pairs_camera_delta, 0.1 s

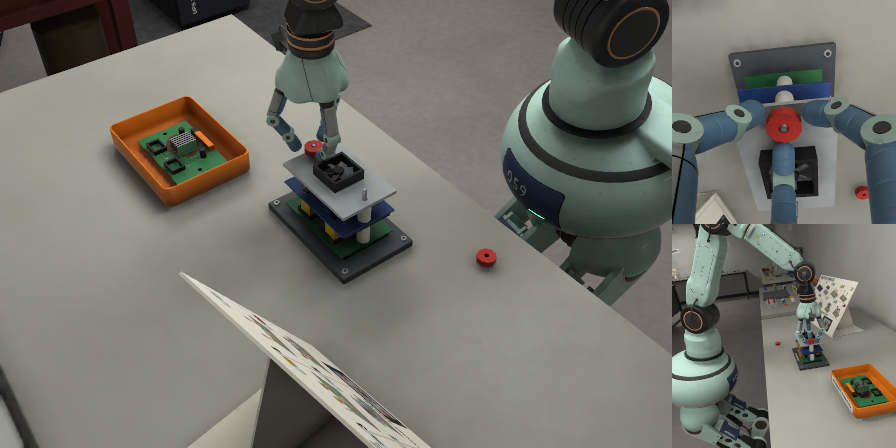R -32 -115 987, 0 71 70, 100 0 1, 32, tips 0 -24 147, 21 12 147, -21 12 147. Base. Camera 732, 0 -71 -70

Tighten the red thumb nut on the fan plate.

position x=+0 y=+0 z=+0 grip=-5 thumb thumb_x=+0 thumb_y=+5 thumb_z=+0 index index_x=-4 index_y=-3 index_z=+0 middle middle_x=+4 middle_y=-2 middle_z=+0
